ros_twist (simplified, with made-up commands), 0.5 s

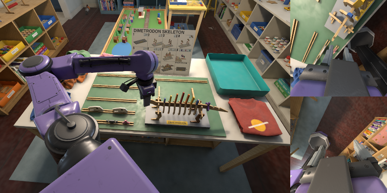R 416 -568 379, 0 0 -100, 0 -100 0, 94. L 363 342 182, 1 0 -100, -38 -92 -1, 35. Base. Head 47 50. Camera 102 57 674, 43 47 -77, 74 -68 0

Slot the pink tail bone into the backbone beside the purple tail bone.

right_twist: {linear: {x: 0.000, y: 0.000, z: 0.000}, angular: {x: 0.00, y: 0.00, z: 0.00}}
right_gripper: {position: 0.094}
left_twist: {linear: {x: -0.126, y: 0.067, z: -0.145}, angular: {x: 0.01, y: 0.00, z: -0.63}}
left_gripper: {position: 0.035}
cmd_vel: {linear: {x: 0.000, y: 0.000}, angular: {z: 0.000}}
head: {pan: 0.00, tilt: 0.00}
